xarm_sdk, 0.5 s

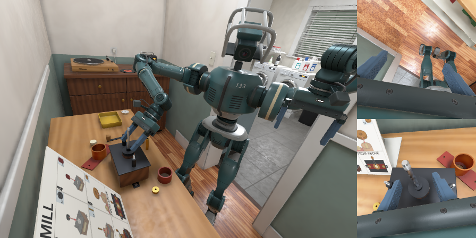R 580 -179 133, 73 -14 -67, -17 -98 1, 61. L 357 312 316, 0 0 -100, 0 -100 0, 110. Base. Camera 912 220 529, -76 -45 -47, -56 82 13
right.set_servo_cartesian([580.3, -178.6, 133.2, 179.0, -47.9, -9.4])
right.set_gripper_position(470)
left.set_servo_cartesian([356.9, 312.1, 316.1, 180.0, 0.0, 0.0])
left.set_gripper_position(850)
base.move(0.0, 0.0, 0.0)

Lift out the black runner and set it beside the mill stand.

right.set_servo_cartesian([581.3, -178.1, 105.0, 179.0, -47.8, -8.8])
right.set_gripper_position(161)
base.move(-0.1, -0.1, 0.0)
